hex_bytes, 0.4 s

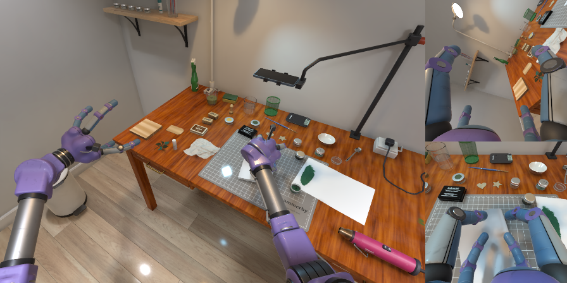R 260 705 690, 41 64 64, 35 54 -77, 60, tips 0 -40 179, 40 0 179, 0 40 179, -40 0 179. L -371 490 617, 43 7 90, 83 37 -42, 195, tips 0 110 179, 110 0 179, 0 -110 179, -110 0 179. Camera 785, 0 68 74, 100 0 0

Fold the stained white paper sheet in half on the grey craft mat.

6FB8F9966800800800B06800800800800800800800800800800800800800800803800800800000800800800800800800800800800800800800
